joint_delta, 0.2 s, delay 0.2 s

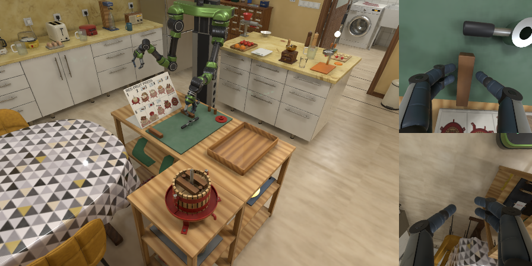R joints 27 5 137 -35 -103 -141, 398 -458 895, 14 -11 -98, -10 99 -12, 33, tips 0 -26 145, 12 24 146, -12 24 146. L joints 8 38 69 16 -71 157, 745 291 806, 0 0 -100, 97 -25 0, 38, tips 0 28 145, 12 -26 147, -12 -28 146. Torso joints 490. Base. Camera 2181 1067 1844, -72 -35 -60, -45 89 2

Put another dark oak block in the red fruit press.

R500500500500500500499t500501500i500500500m500500500 L500497497501506498486t500492500i500508500m500506500 B500500500
